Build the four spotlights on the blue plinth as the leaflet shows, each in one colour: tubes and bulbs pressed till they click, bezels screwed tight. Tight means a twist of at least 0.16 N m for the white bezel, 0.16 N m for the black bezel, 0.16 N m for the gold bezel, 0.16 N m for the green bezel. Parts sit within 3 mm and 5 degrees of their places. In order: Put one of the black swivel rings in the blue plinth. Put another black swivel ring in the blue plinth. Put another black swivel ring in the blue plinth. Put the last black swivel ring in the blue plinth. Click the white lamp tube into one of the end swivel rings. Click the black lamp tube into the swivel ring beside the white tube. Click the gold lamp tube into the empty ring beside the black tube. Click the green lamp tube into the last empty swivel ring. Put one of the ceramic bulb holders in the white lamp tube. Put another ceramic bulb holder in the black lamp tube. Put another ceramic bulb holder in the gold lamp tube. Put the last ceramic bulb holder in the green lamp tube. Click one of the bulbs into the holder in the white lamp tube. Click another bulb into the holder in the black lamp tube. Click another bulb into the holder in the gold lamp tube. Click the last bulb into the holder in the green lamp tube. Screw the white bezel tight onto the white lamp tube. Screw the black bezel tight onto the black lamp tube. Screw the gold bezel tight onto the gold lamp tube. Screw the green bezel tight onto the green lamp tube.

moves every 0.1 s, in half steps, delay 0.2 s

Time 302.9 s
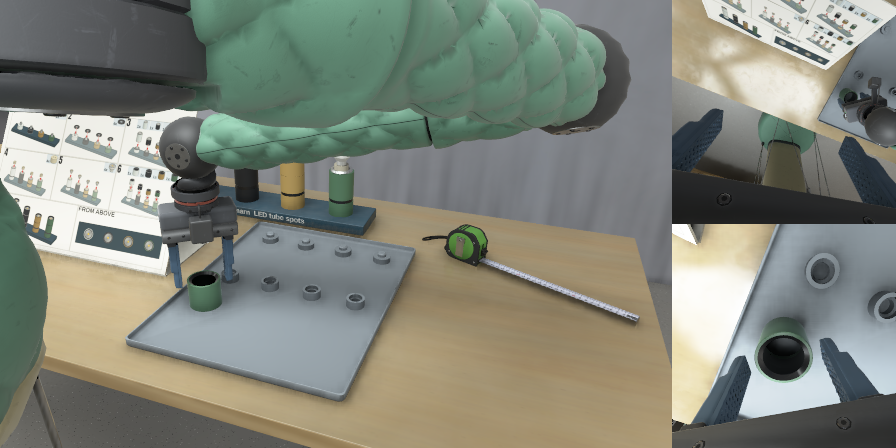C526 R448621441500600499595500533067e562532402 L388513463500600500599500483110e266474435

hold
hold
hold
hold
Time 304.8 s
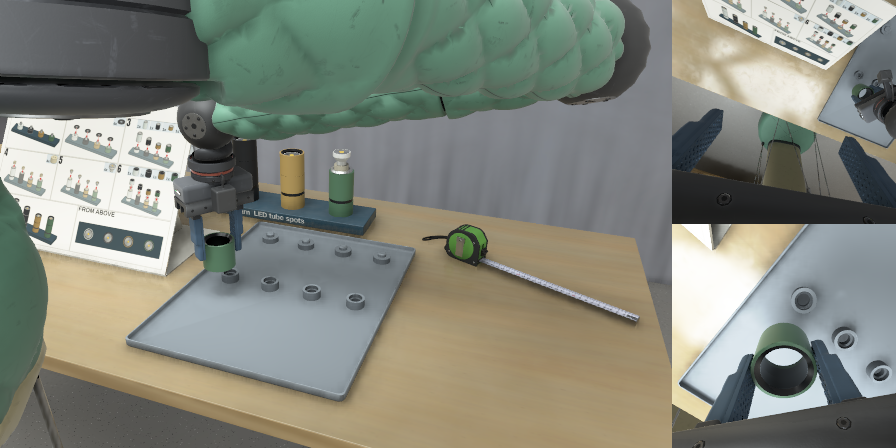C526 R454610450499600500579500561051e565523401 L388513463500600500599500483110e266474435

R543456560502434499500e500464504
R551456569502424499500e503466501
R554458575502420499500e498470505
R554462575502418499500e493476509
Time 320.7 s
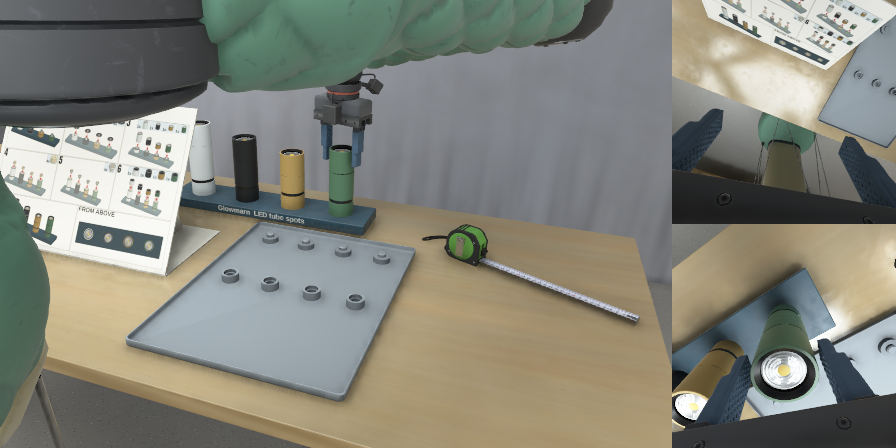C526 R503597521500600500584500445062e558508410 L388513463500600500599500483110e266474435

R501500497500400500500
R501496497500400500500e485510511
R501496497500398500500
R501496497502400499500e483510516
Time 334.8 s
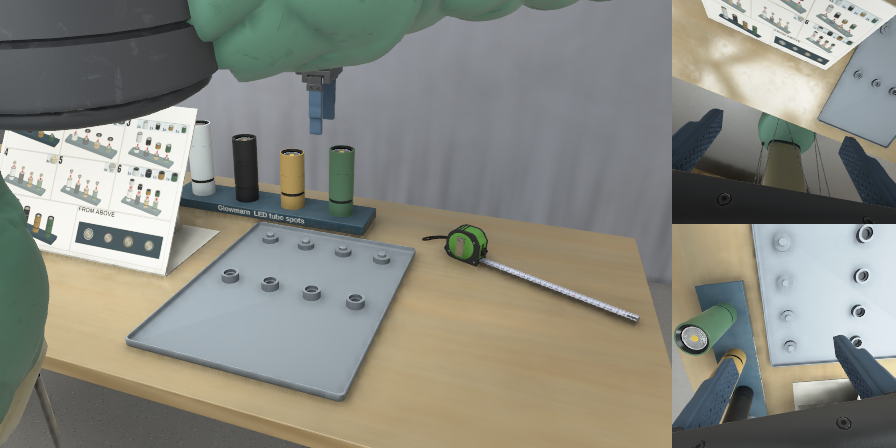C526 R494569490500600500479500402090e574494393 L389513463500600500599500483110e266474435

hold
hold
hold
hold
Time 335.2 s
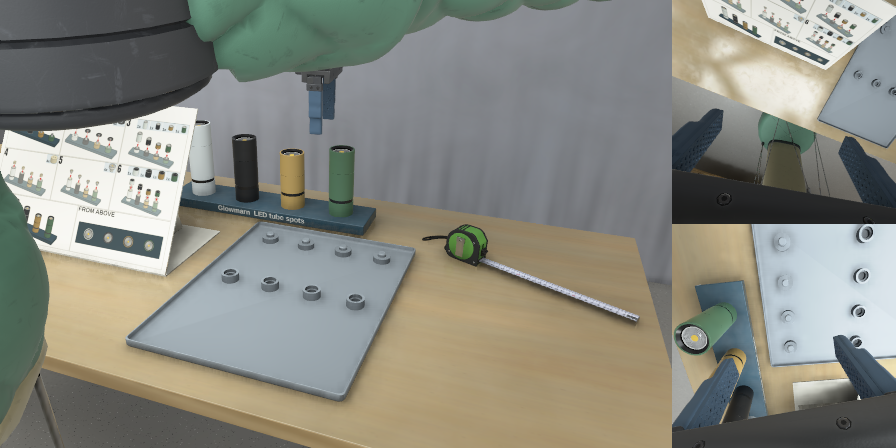C526 R494569490500600500479500402090e574494393 L389513463500600500599500483110e266474435

done
